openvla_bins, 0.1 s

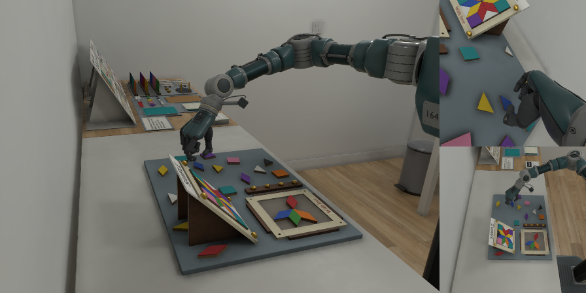R -60 38 1057, -3 93 36, -61 27 -75, 19, tips 17 23 106, 17 70 107, 6 44 74, -10 40 66, -21 39 60. Base. Camera 1287, 2 -93 -37

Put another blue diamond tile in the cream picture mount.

127 128 129 128 128 128 51 128 128 128 128 128 128 128 128 128 128 128 128 128 128 128 128 128 128
